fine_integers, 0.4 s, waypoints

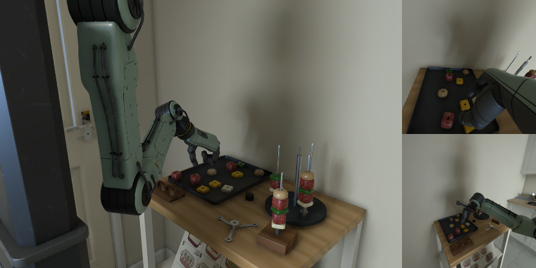R 515 194 107, 19 26 -95, 82 -57 1, 27, tips 19 24 149, 20 88 150, 8 53 90, -13 48 80. Base. Camera -253 -614 584, 65 69 -32, 73 -69 -1
51541,19355,10651,-26266,-13739,-4389,2729,1924,2419,14900,1958,8845,15034,814,5272,8971,-1325,4834,7989,0,0,0

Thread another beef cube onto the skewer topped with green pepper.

51333,23515,6373,-25028,-15254,-4397,2697,1935,2425,14901,1937,8853,15029,810,5269,8978,-1327,4833,8000,9,0,3
